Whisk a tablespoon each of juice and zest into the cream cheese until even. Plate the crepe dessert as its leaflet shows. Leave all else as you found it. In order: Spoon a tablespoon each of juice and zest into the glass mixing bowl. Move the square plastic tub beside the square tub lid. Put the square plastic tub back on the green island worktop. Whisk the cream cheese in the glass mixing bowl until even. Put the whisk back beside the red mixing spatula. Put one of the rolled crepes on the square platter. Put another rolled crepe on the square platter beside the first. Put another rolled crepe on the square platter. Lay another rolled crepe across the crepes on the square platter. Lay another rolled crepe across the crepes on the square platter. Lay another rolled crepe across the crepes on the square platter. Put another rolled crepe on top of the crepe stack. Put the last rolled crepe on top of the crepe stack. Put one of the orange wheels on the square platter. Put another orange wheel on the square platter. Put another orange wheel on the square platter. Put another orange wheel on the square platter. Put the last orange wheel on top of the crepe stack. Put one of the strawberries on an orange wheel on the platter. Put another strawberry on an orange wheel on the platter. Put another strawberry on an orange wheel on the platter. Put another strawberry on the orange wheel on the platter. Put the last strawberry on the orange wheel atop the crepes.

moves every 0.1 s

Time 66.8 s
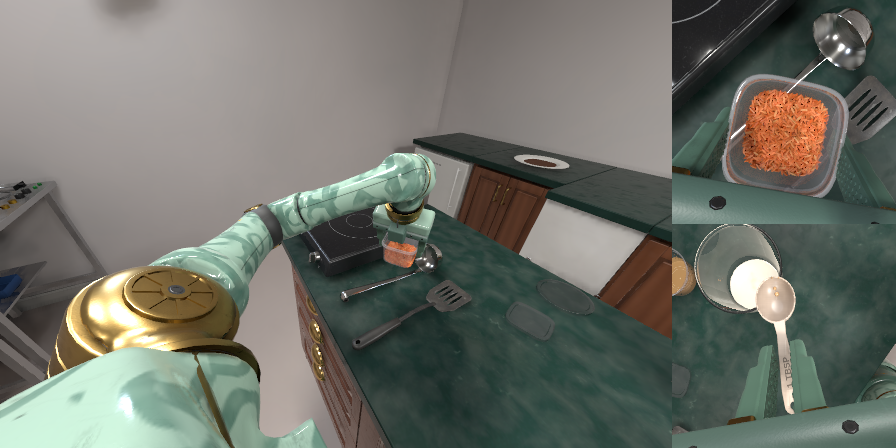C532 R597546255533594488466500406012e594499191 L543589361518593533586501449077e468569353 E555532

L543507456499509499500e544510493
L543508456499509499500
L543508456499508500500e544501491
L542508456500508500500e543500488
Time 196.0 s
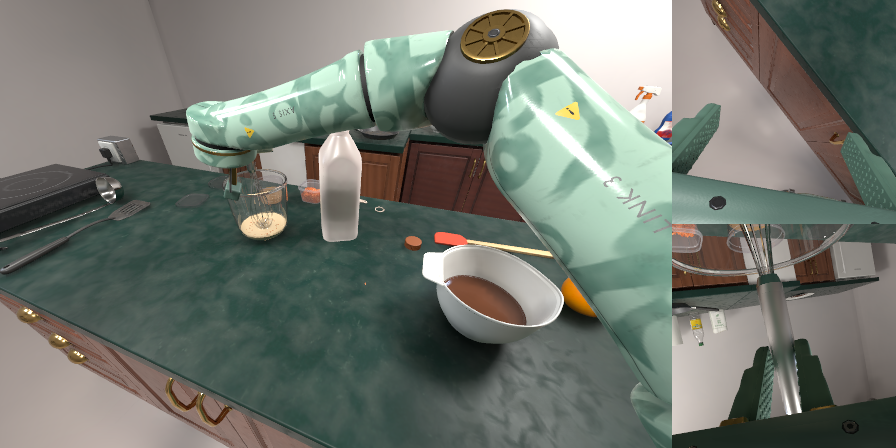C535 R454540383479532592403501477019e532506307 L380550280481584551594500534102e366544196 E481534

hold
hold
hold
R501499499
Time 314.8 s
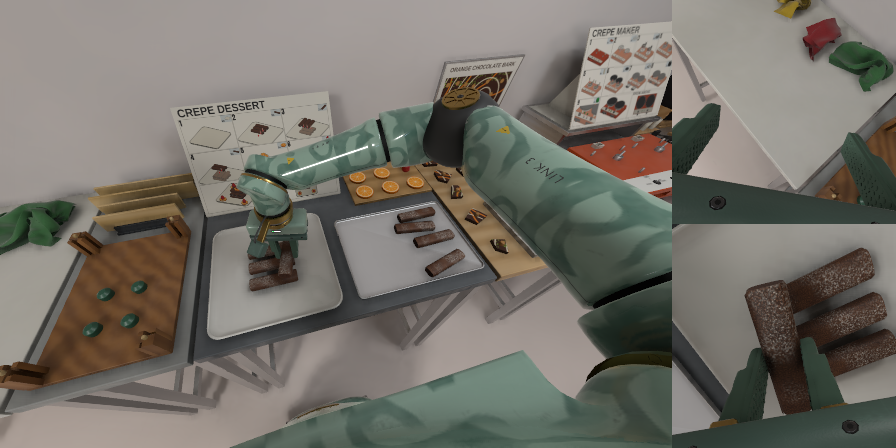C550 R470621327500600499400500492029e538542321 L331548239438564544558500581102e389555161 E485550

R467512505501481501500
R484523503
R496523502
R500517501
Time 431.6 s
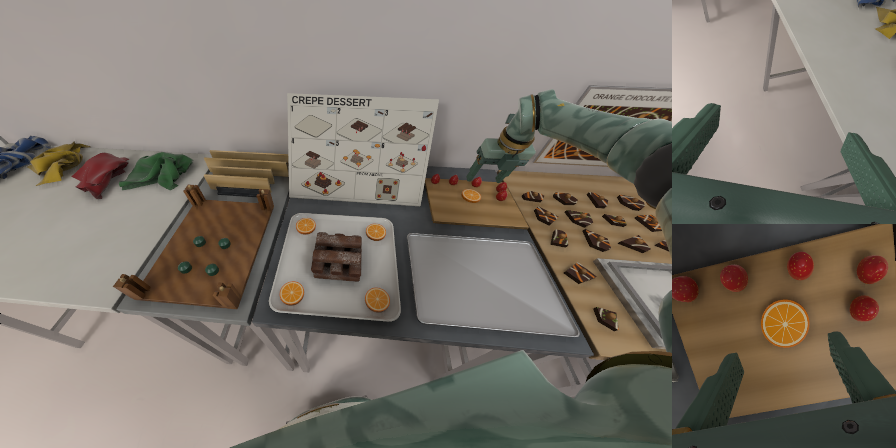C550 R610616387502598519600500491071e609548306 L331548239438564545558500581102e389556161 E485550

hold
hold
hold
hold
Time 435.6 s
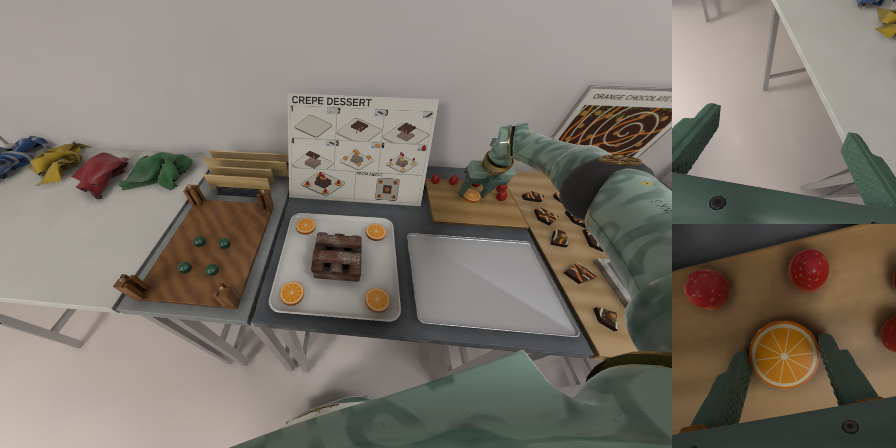C550 R610635390502598519600500490057e596560312 L331548239438564545558500581102e389556161 E485550

hold
R500494500
R500484500
R500477500
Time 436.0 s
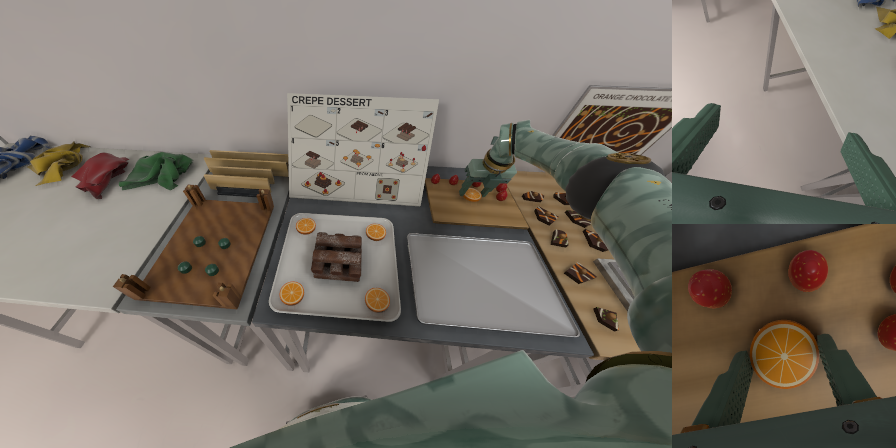C550 R610634390502598519600499490056e598558311 L331548239438564545558500581102e389556160 E485550

R500475500
R500482499
R500491500
hold
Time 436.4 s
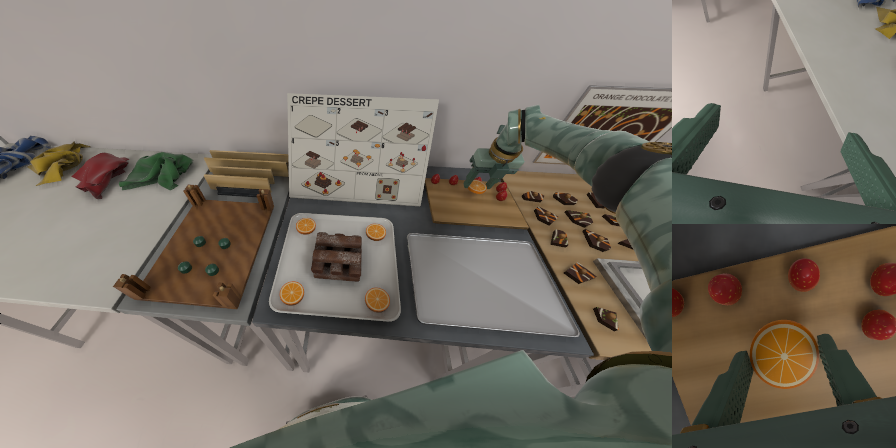C550 R610625390503598519600499490056e602554310 L331548239438564545558500581102e389556161 E485550

hold
hold
hold
hold
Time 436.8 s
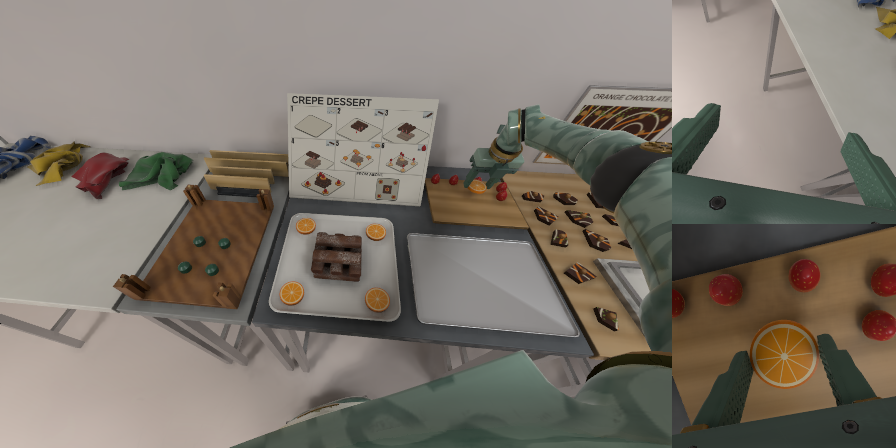C550 R610625390502598519600499490056e602554310 L331548239438564545558500581102e389556161 E485550

hold
hold
hold
hold
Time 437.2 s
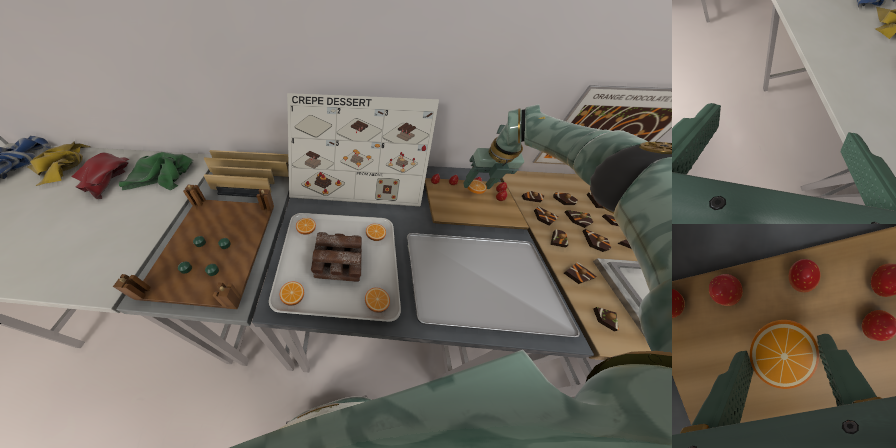C550 R610626390502598519600499490056e602554310 L331548239438564545558500581102e389556161 E485550

hold
hold
hold
hold
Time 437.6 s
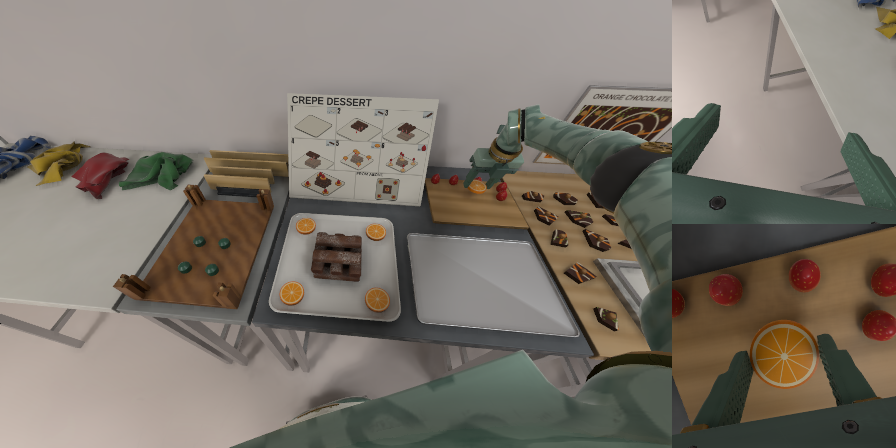C550 R610626390502598519600499490056e602554310 L331548239438564545558500581102e389556161 E485550

hold
hold
hold
hold
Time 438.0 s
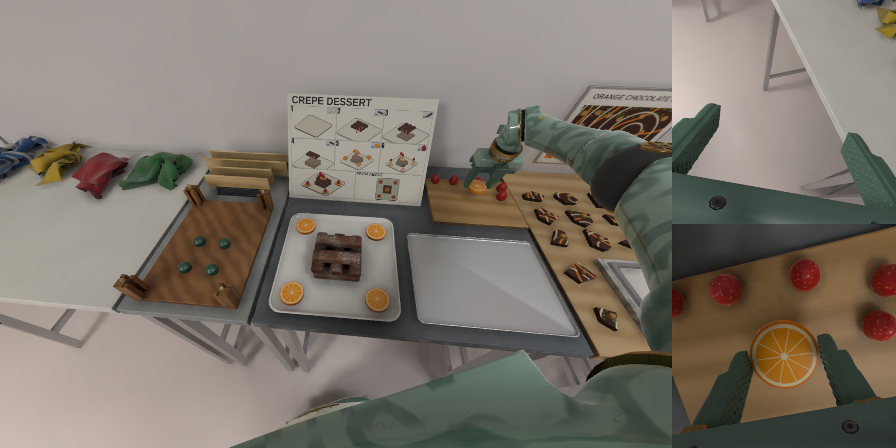C550 R610626390502598519600499490056e602554310 L331548239438564545558500581102e389556161 E485550

hold
hold
hold
hold
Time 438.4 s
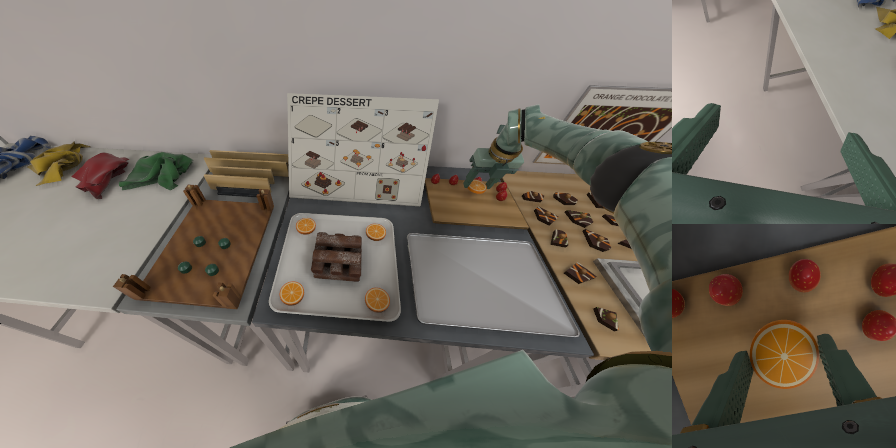C550 R610626390502598519600499490056e602554310 L331548239438564545558500581102e389556161 E485550

hold
R488498493
R475496485e522487487
R460494476500500501500
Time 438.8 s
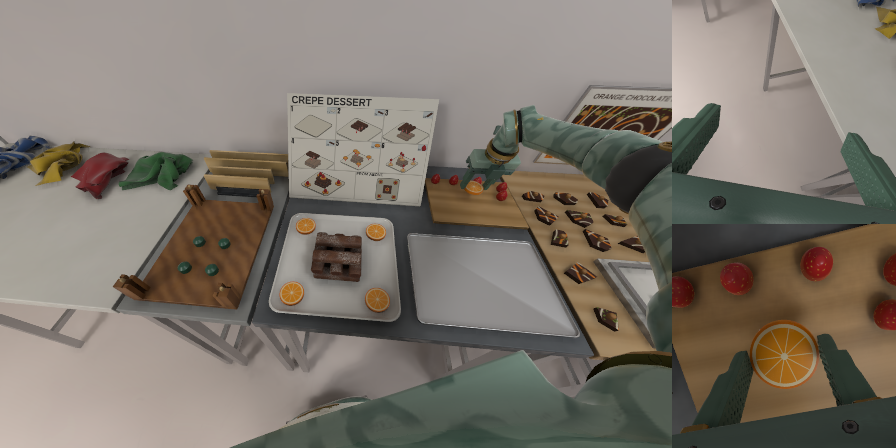C550 R605625388503598519600499490056e606551307 L331548239438564545558500581102e388555160 E485550

R449493471
R442492468
R441492467
R442492467
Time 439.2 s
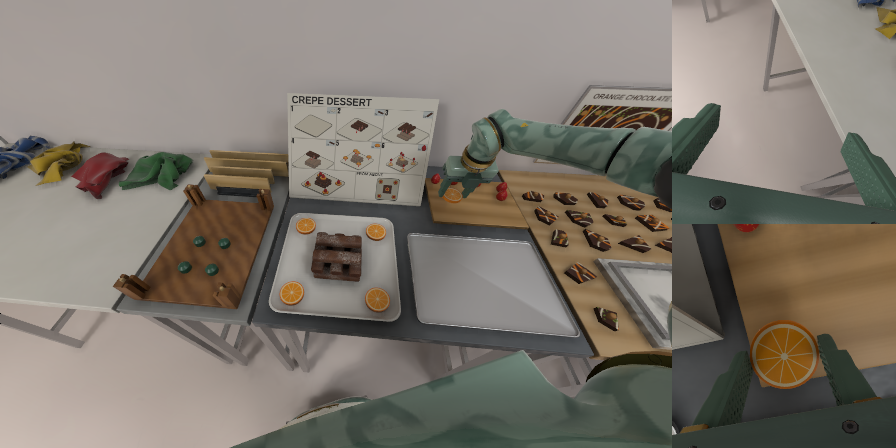C550 R583622376502598520600500490056e612547302 L331548239438564545558500581102e389555161 E485550

R442492467499500501500
R441492467
R440492468
R440491468
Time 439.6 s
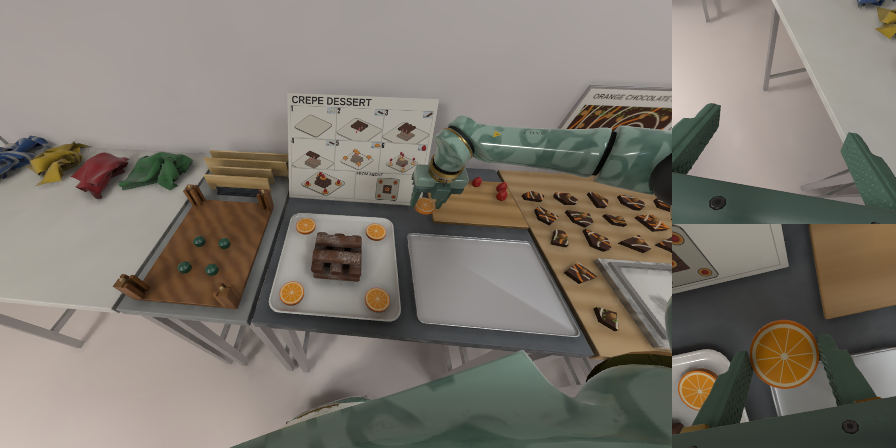C550 R558618363502598519600500490056e610546305 L331548239438564545558500581102e388555161 E485550

R441491468
R442492467e473497519
R442492467
R441492467
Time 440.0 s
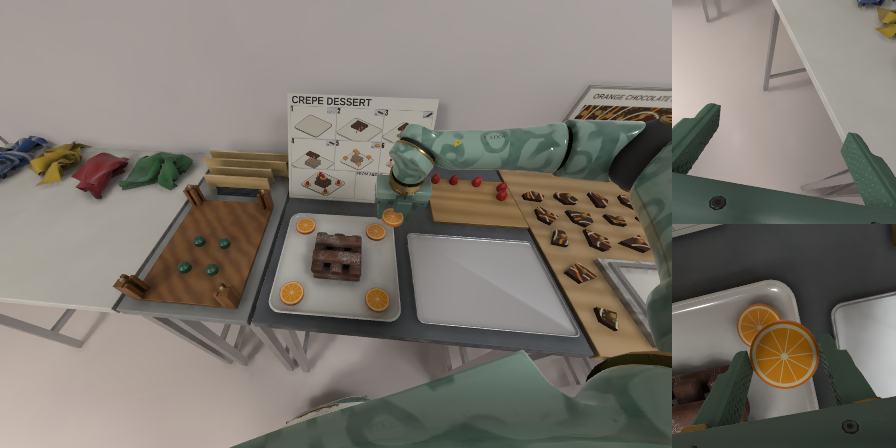C550 R534615350501598519600500490056e599545312 L331548239438564544558500581102e389555161 E485550

R442492468
R443492469
R446494470
R458504476
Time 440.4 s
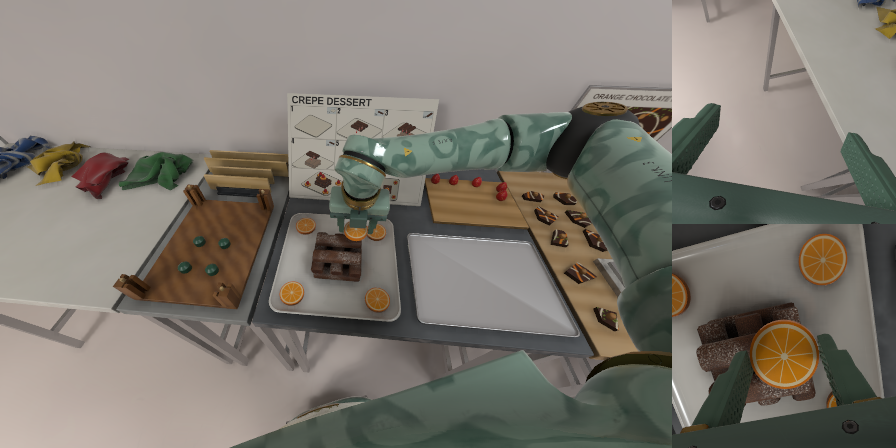C550 R510612337501598519600501490056e581546320 L331548239438564544558500581102e389555161 E485550

R472515484
R487518493
R496516498
R501508500
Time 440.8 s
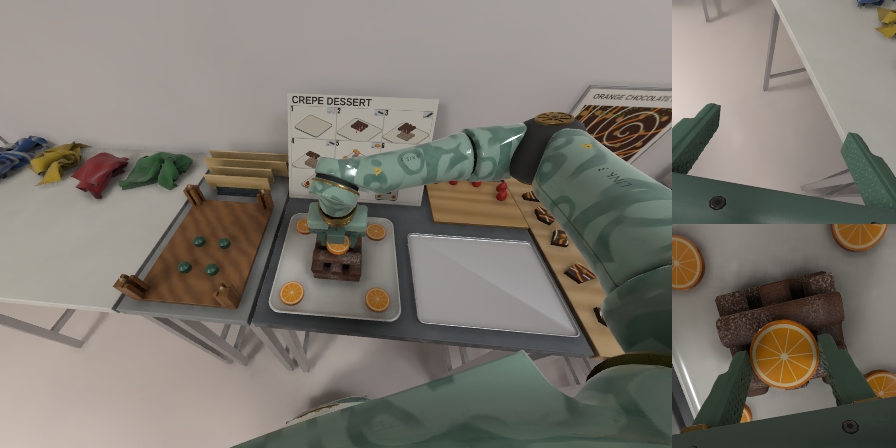C550 R502618333501598519600501490056e573550322 L331548239438564545558500581102e389555161 E485550

R501503500500500500507
hold
hold
hold
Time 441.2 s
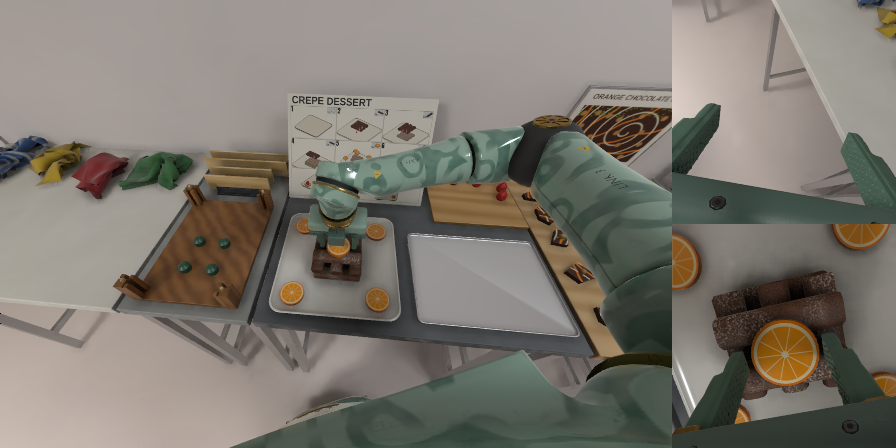C550 R502619333501598519600501490063e573551322 L331548239438564545558500581102e389556161 E485550

hold
hold
hold
hold
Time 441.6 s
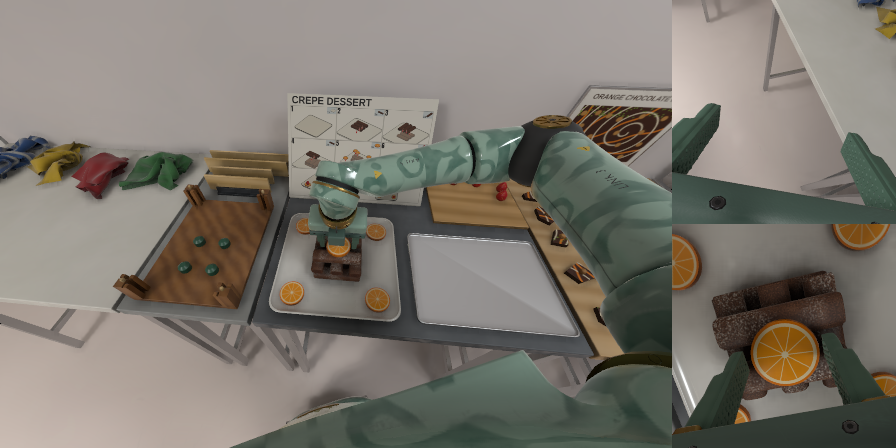C550 R502619333501598519600501490063e573551322 L331548239438564545558500581102e389556161 E485550

hold
hold
hold
hold
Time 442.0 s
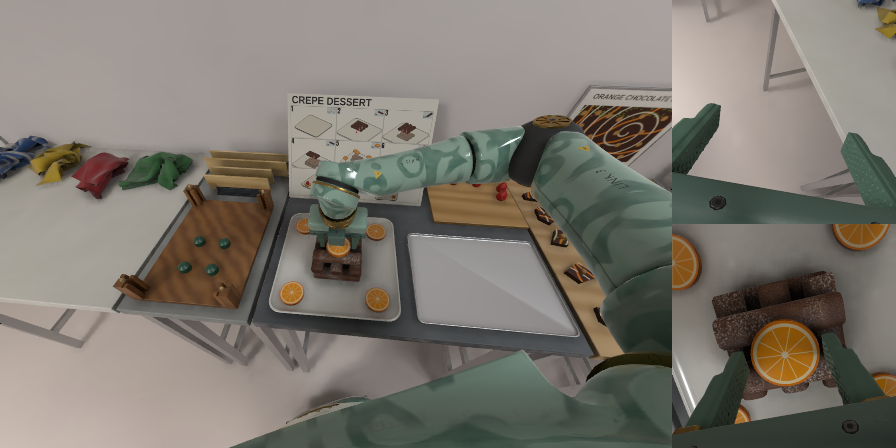C550 R502619333501598519600501490063e573551322 L331548239438564545558500581102e389556161 E485550

hold
hold
hold
hold
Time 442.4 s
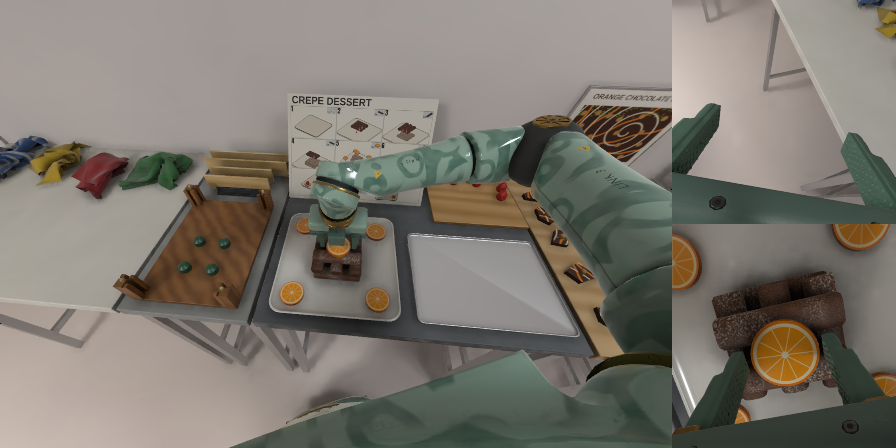C550 R503619333501598519600501490063e573551322 L331548239438564545558500581102e389555161 E485550

hold
hold
R507492502
R516485506501501500497
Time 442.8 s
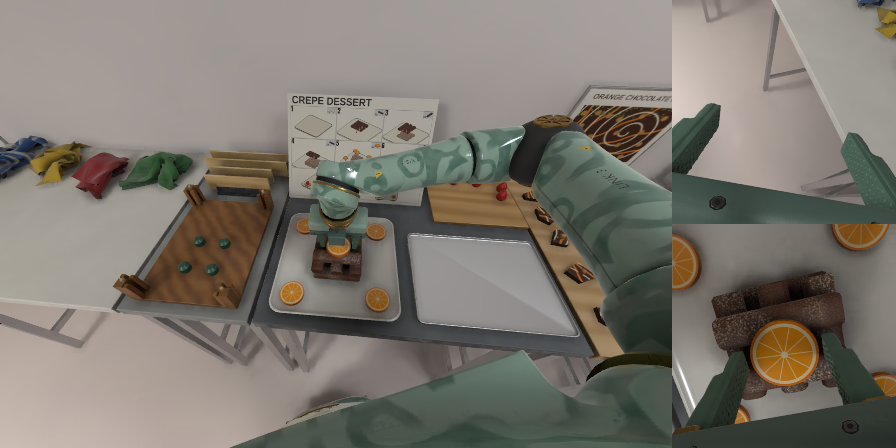C550 R503619333501598519600501490063e574550322 L331548239438564545558500581102e389556161 E485550

R535487513502502500500
R552496520503503499500
R561500523503504499500
R562500524504504499497
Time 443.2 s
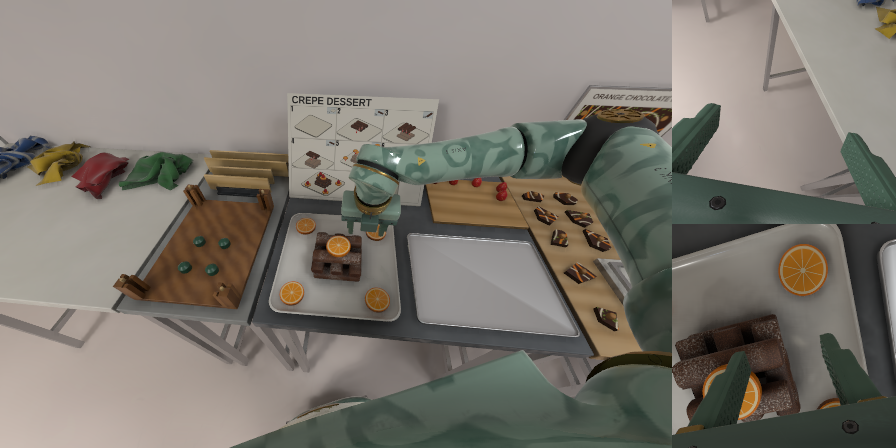C550 R519615339502598522599501487060e591547317 L331548239438564545558500581102e389556161 E485550

R563500525504504499500e548493475
R563500524504503499497e543493473
R563500524504504499500
R563500524504504499500
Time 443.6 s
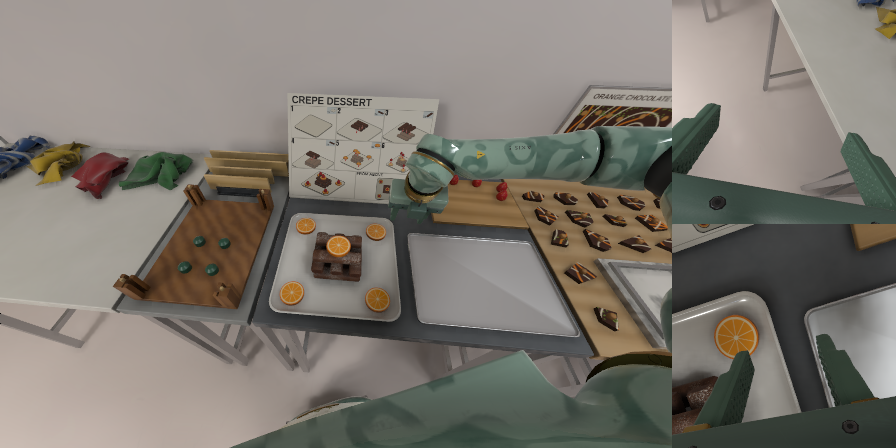C550 R548615350505596528598501481054e610545305 L331548239438564545558500581102e389555161 E485550

R563501525504504499500
R562500525504504499497
R563500525504504499500
R562499524504504498500
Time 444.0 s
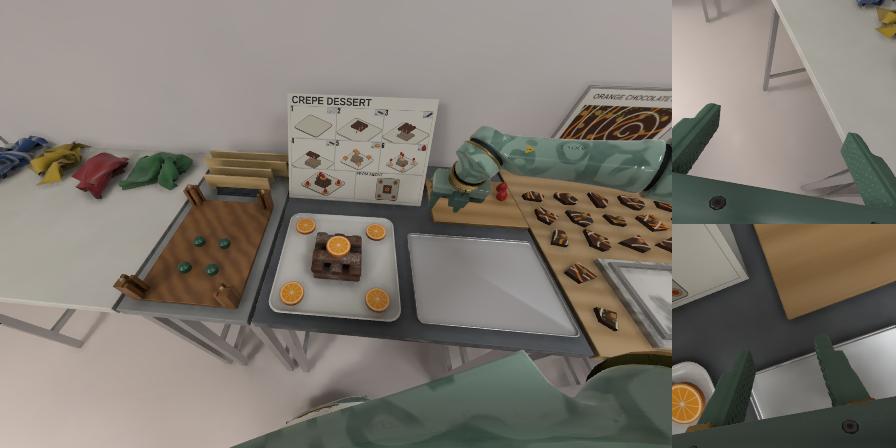C550 R575616360507594532597501476051e621545293 L331548239438564545558500581102e389556161 E485550

R563499524504504498500
R563500525504504499497
R563500525504504499500
R563500525504504499500
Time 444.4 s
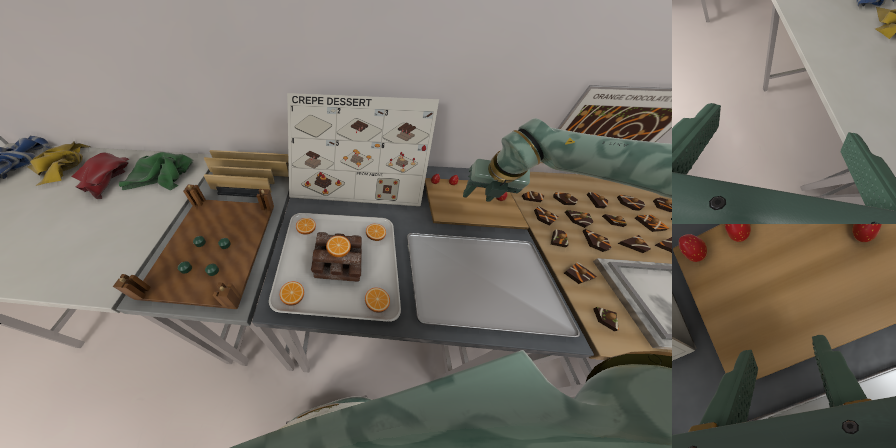C550 R601616370511593536596500471048e625545287 L331548239438564545558500581102e389556161 E485550

R562499525504504498500e501498498
R559499524504503498497e497499505
R549498520504503499496
R535499514503502499500
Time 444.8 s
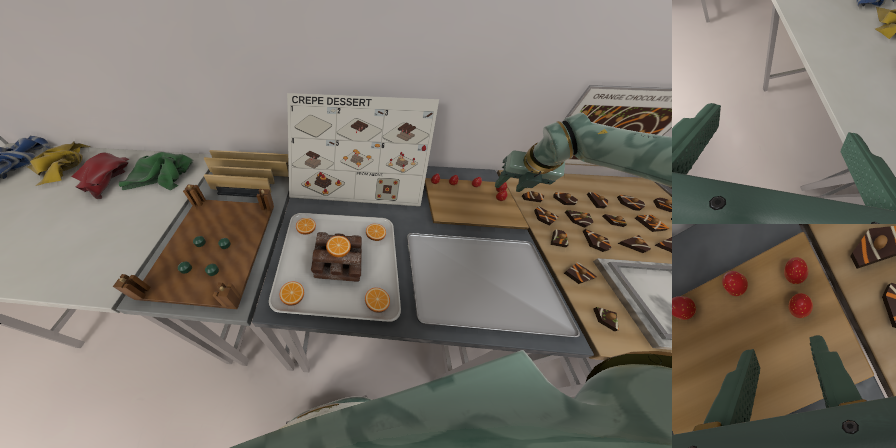C550 R625616379514590540594500466044e625545288 L331548239438564545558500581102e389556160 E485550

R519500508
hold
hold
R499499500500500500503
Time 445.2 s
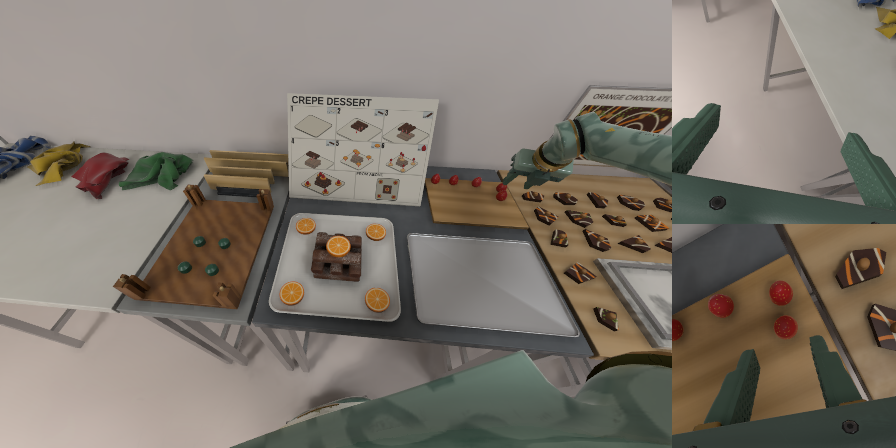C550 R630616381515590541594500465044e624545289 L331548239438564545558500581102e389556161 E485550

hold
hold
R499500500
hold
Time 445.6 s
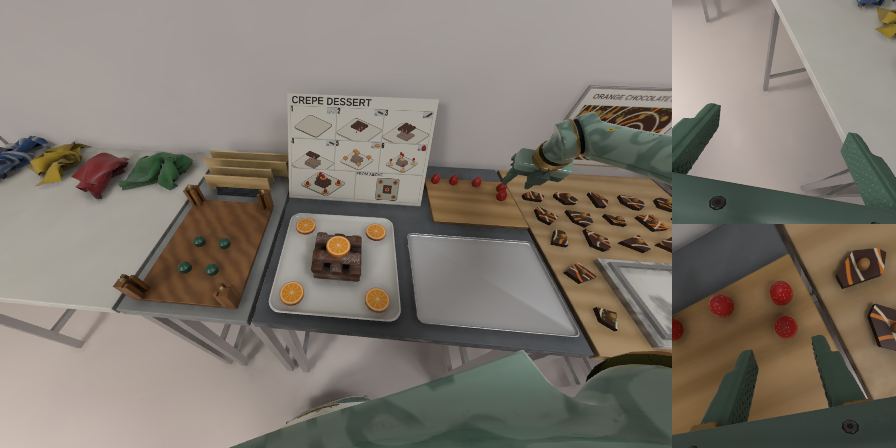C550 R630616381515590541594500465047e624545289 L331548239438564545558500581102e389556161 E485550

hold
hold
hold
hold
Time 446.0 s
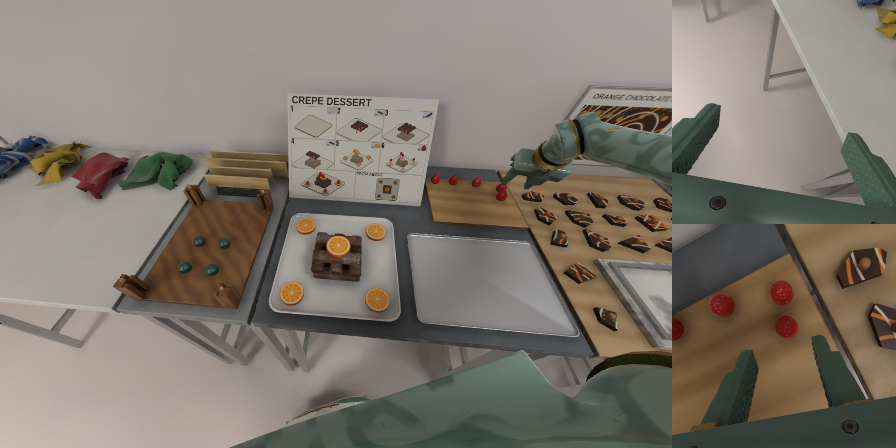C550 R630616381515590541594500465047e624545289 L331548239438564545558500581102e389556161 E485550

hold
hold
hold
hold
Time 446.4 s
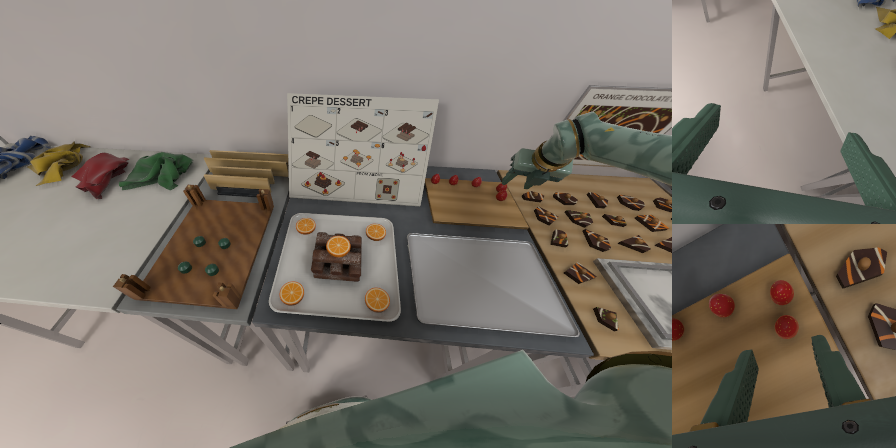C550 R630616381515590541594500465047e624545289 L331548239438564545558500581102e389556161 E485550

hold
hold
hold
hold
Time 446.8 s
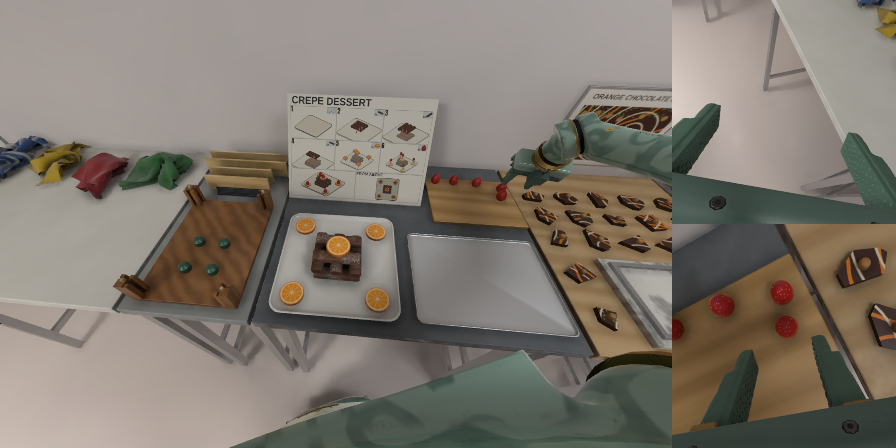C550 R630616381515590541594500465047e624545289 L331548239438564545558500581102e389556161 E485550

hold
R502508505
R505517511500501500500
R506526516
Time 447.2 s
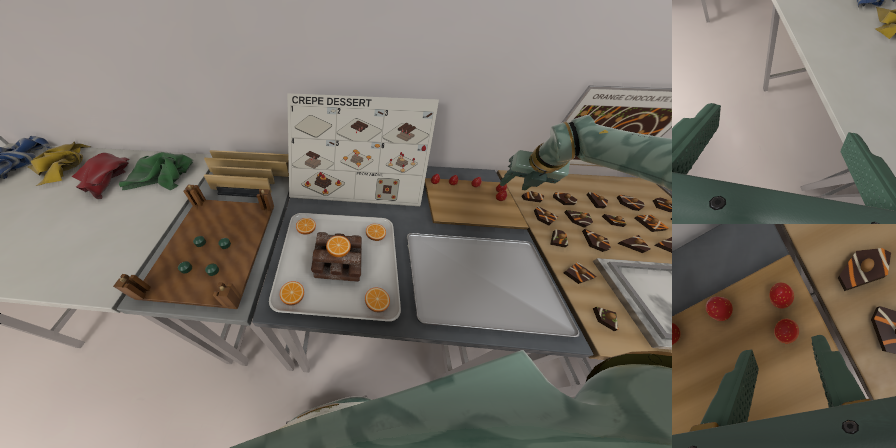C550 R631619384515590541594500465047e622547292 L331548239438564545558500581102e389556161 E485550

R506529517
R504528511
R502524504
R501519500
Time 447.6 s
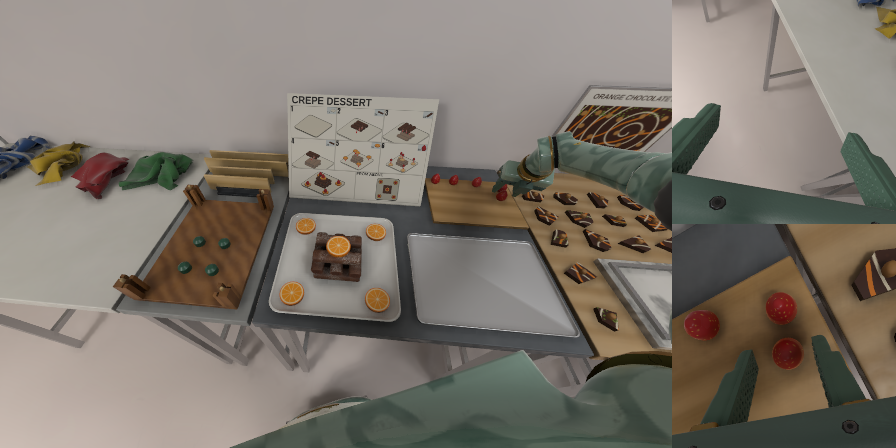C550 R633631388515590541593500465047e614554299 L331548239438564545558500581102e389556160 E485550

R501514500
R501508500
hold
hold
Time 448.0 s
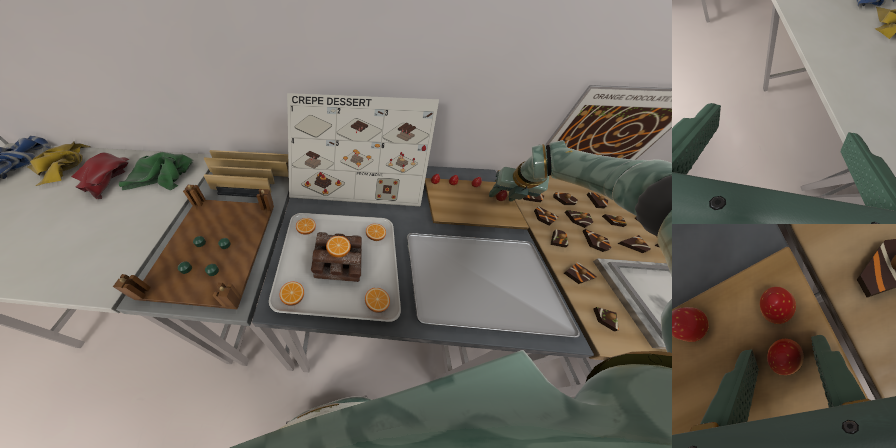C550 R633635388515590541593500465047e613556300 L331548239438564545558500581102e389556160 E485550

R500499500500500500497
R500499500500500500496
hold
R500500499500500500497
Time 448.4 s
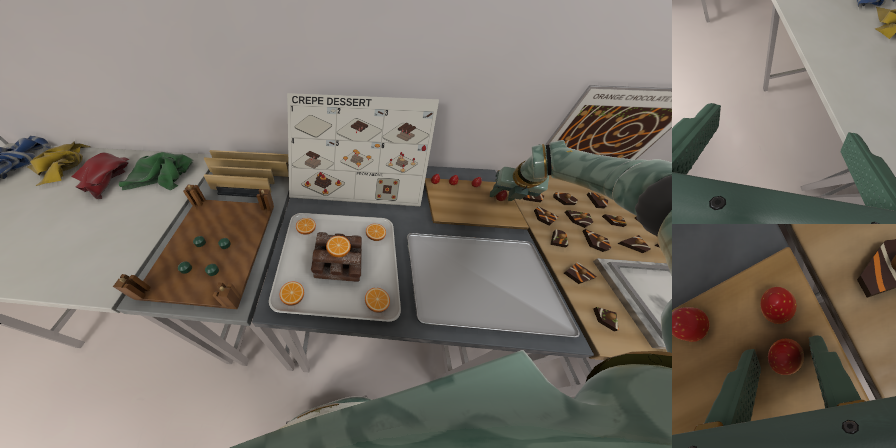C550 R633635388515590541593500465043e613556300 L331548239438564545558500581102e389556161 E485550

hold
R500500500500500500497
hold
R500499500500500500497
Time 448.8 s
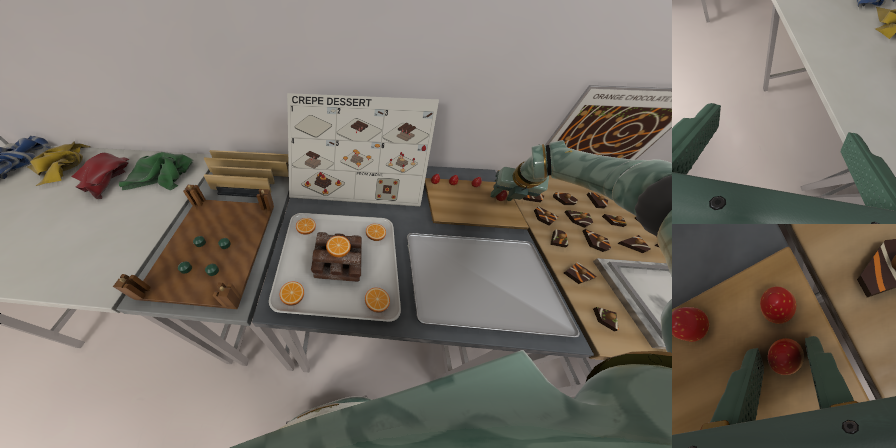C550 R633635388515590541593500465037e613556300 L331548239438564545558500581102e389556161 E485550

hold
R500499499501500500497
R500500500
R500500500500500500497
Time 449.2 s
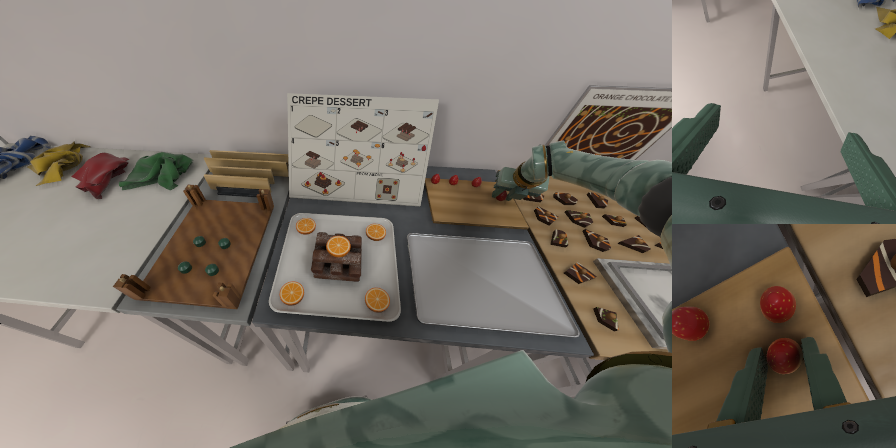C550 R633635388515590541593500464031e613556300 L331548239438564545558500581102e389556161 E485550

hold
R500500500
R501498500
R500490500
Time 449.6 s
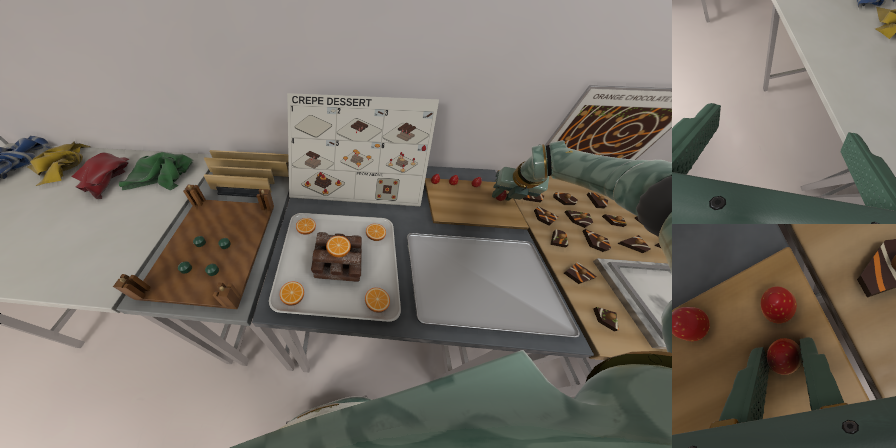C550 R633634388515590541593500465028e613556300 L331548239438564545558500581102e389556161 E485550

R500481500
R500476499
R500477499
R500486500
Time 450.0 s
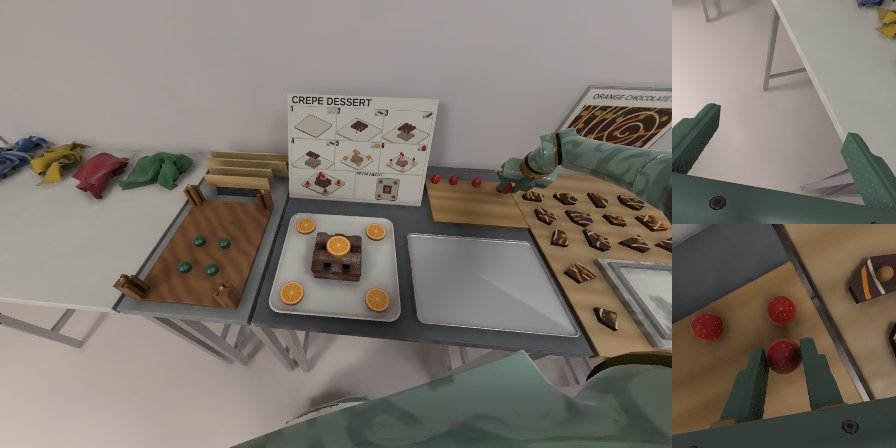C550 R633626388515590541593500465028e616552298 L331548239438564545558500581102e389556161 E485550

hold
hold
hold
hold
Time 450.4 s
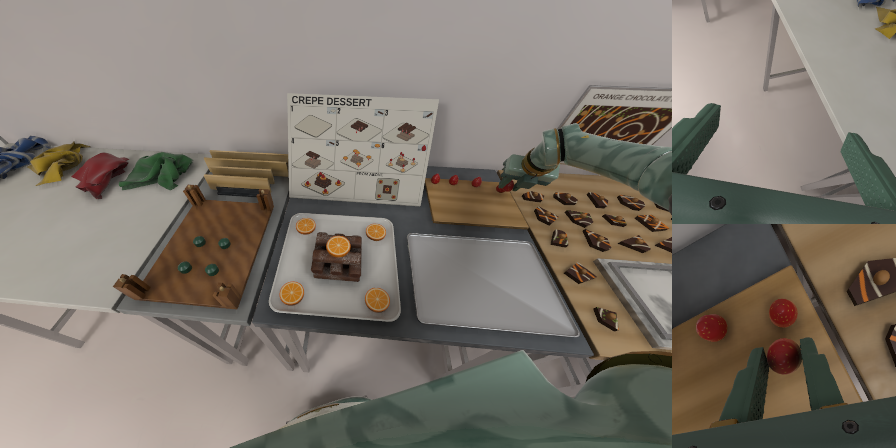C550 R633625388515590541593500465028e616551297 L331548239438564545558500581102e389556161 E485550

R500499499
hold
hold
hold
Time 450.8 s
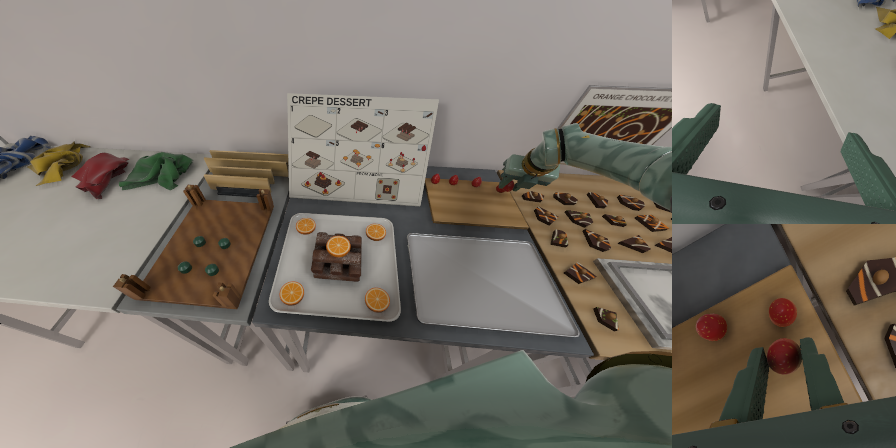C550 R633625388515590541593500465028e617551297 L331548239438564545558500581102e389556161 E485550

hold
hold
hold
hold
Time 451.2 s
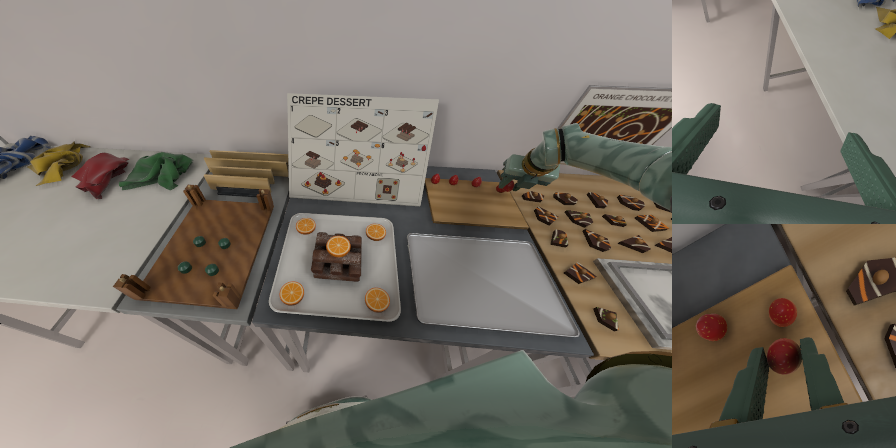C550 R633625388515590541593500465028e617551297 L331548239438564545558500581102e389556161 E485550

hold
hold
hold
hold
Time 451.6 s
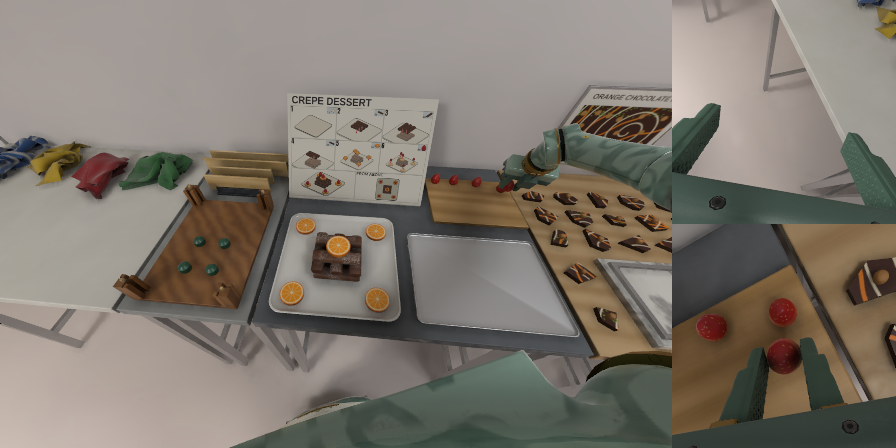C550 R633625388515590541594500465028e617551297 L331548239438564545558500581102e389556161 E485550

hold
hold
hold
hold
